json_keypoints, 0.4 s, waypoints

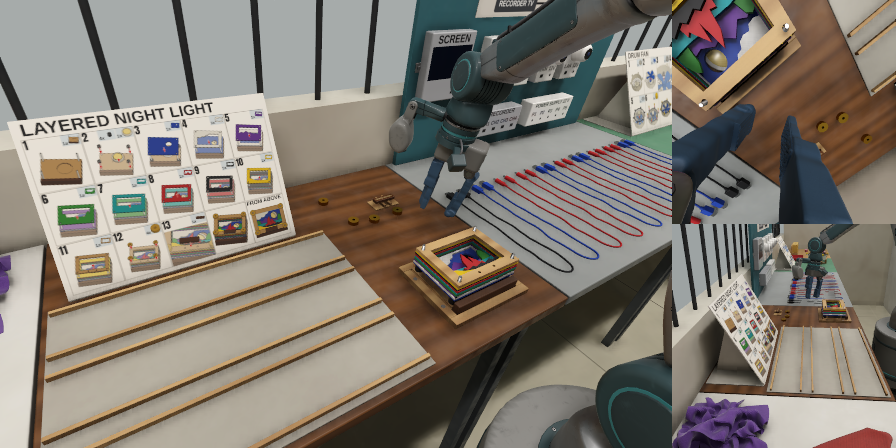R 513 56 105, 9 13 -99, 62 77 16, 37. Base. Camera -65 399 503, 78 -21 -59, -22 -97 5
{"arm": {"points": [501.3, 40.8, 223.9, 495.1, 34.0, 101.0, 530.3, 77.7, 109.9]}, "base": [0.0, 0.0, 0.000]}

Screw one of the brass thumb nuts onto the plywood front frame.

{"arm": {"points": [601.9, 55.2, 205.2, 602.3, 44.8, 82.4, 598.1, 100.8, 90.7]}, "base": [-0.2, -0.1, 0.000]}
